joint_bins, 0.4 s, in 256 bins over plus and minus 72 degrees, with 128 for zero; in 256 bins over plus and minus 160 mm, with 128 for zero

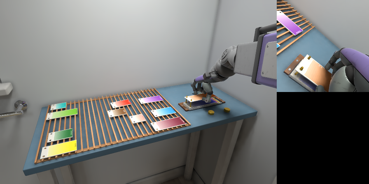R joints 27 75 101 24 -44 -40, 659 -244 40, 0 0 -100, 100 0 0, 18, tips 16 22 105, 16 76 105, 6 34 82, -9 30 75, -18 31 66. Torso joints 692. Base. Camera 142 208 396, 84 -29 -45, -33 -95 -1

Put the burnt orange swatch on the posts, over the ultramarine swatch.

128 127 130 129 129 127 45 128 128 128 128 128 128 128 128 128 128 128 128 128 128 128 128 128 128 128
